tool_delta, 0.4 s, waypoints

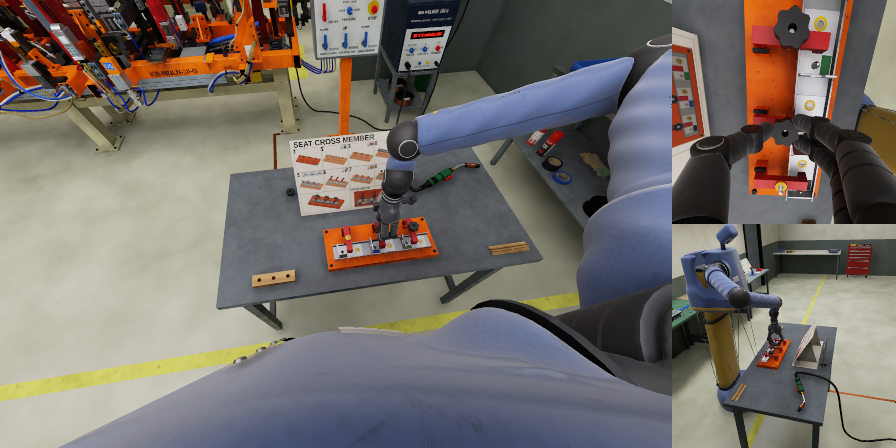R 161 737 437, 0 100 0, 15 0 -99, 24, tips 0 -25 177, 15 20 178, -15 24 178. Base. Head -8 58. Camera 843, 0 85 52, 100 0 0

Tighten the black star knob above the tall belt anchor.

R498501500500500590485t500521492i500485495m500483494 B500500500
